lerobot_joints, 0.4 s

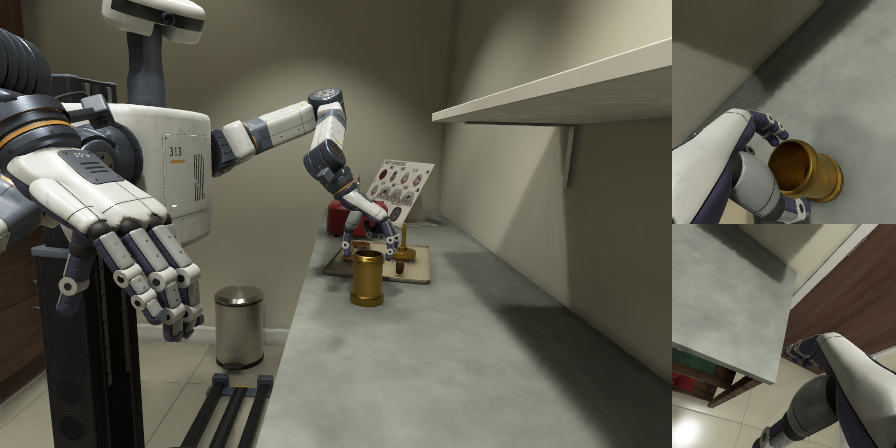R joints -15 59 60 129 77 -105 11, 343 -468 1001, 0 0 -100, 100 0 0, 96, tips 15 -12 123, 21 106 124, 4 106 125, -13 107 122, -28 104 102. L joints 120 38 -123 129 60 -68 102, 481 127 910, 0 -1 -100, -100 -6 0, 74, tips 15 -2 124, 23 -92 125, 6 -91 125, -10 -40 66, -22 -39 59. Torso joints 607. Base. Camera 582 -774 1147, -19 96 -19, 98 20 3
{"right_j1.pos": -14.6, "right_j2.pos": 58.6, "right_j3.pos": 59.9, "right_j4.pos": 128.9, "right_j5.pos": 77.4, "right_j6.pos": -104.8, "right_j7.pos": 11.0, "right_grip.pos": 100, "right_thumb_x.pos": 14.9, "right_thumb_y.pos": -12.0, "right_thumb_z.pos": 123.1, "right_index_x.pos": 21.1, "right_index_y.pos": 105.7, "right_index_z.pos": 124.2, "right_middle_x.pos": 3.9, "right_middle_y.pos": 106.3, "right_middle_z.pos": 125.3, "right_ring_x.pos": -12.6, "right_ring_y.pos": 106.7, "right_ring_z.pos": 121.6, "right_little_x.pos": -28.1, "right_little_y.pos": 104.4, "right_little_z.pos": 102.2, "left_j1.pos": 119.6, "left_j2.pos": 38.5, "left_j3.pos": -123.0, "left_j4.pos": 129.3, "left_j5.pos": 60.2, "left_j6.pos": -67.8, "left_j7.pos": 101.8, "left_grip.pos": 77, "left_thumb_x.pos": 15.1, "left_thumb_y.pos": -2.1, "left_thumb_z.pos": 124.4, "left_index_x.pos": 23.5, "left_index_y.pos": -91.6, "left_index_z.pos": 125.3, "left_middle_x.pos": 6.2, "left_middle_y.pos": -91.3, "left_middle_z.pos": 125.0, "left_ring_x.pos": -10.1, "left_ring_y.pos": -40.3, "left_ring_z.pos": 65.9, "left_little_x.pos": -21.6, "left_little_y.pos": -39.2, "left_little_z.pos": 59.5, "t1.pos": 607.1, "forward.pos": 0.0, "left.pos": 0.0, "turn_left.pos": 0.0}

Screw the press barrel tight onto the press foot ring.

{"right_j1.pos": -14.5, "right_j2.pos": 58.6, "right_j3.pos": 59.9, "right_j4.pos": 128.9, "right_j5.pos": 77.4, "right_j6.pos": -104.8, "right_j7.pos": 11.0, "right_grip.pos": 100, "right_thumb_x.pos": 14.9, "right_thumb_y.pos": -12.0, "right_thumb_z.pos": 123.1, "right_index_x.pos": 21.1, "right_index_y.pos": 105.6, "right_index_z.pos": 124.2, "right_middle_x.pos": 3.9, "right_middle_y.pos": 106.3, "right_middle_z.pos": 125.3, "right_ring_x.pos": -12.6, "right_ring_y.pos": 106.7, "right_ring_z.pos": 121.6, "right_little_x.pos": -28.1, "right_little_y.pos": 104.3, "right_little_z.pos": 102.2, "left_j1.pos": 115.0, "left_j2.pos": 22.2, "left_j3.pos": -117.5, "left_j4.pos": 115.9, "left_j5.pos": 82.4, "left_j6.pos": -95.0, "left_j7.pos": 144.7, "left_grip.pos": 67, "left_thumb_x.pos": 15.2, "left_thumb_y.pos": -7.1, "left_thumb_z.pos": 124.4, "left_index_x.pos": 23.5, "left_index_y.pos": -85.6, "left_index_z.pos": 125.3, "left_middle_x.pos": 6.3, "left_middle_y.pos": -86.3, "left_middle_z.pos": 125.0, "left_ring_x.pos": -10.2, "left_ring_y.pos": -40.3, "left_ring_z.pos": 65.2, "left_little_x.pos": -20.8, "left_little_y.pos": -38.7, "left_little_z.pos": 59.5, "t1.pos": 606.8, "forward.pos": 0.0, "left.pos": 0.0, "turn_left.pos": 0.0}
